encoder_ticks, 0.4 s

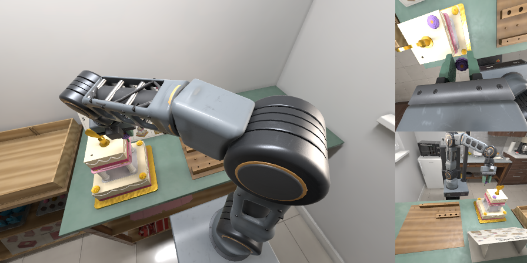R joints -45 -1 102 -17 66 54, 387 257 328, 35 -2 -94, -7 -100 0, 27. Torso joints 457. Base. Camera 14 141 683, 63 -21 -75, -32 -95 0
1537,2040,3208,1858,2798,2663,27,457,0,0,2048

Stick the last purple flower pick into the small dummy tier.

1463,2182,3010,1859,2870,2693,21,457,0,0,2048
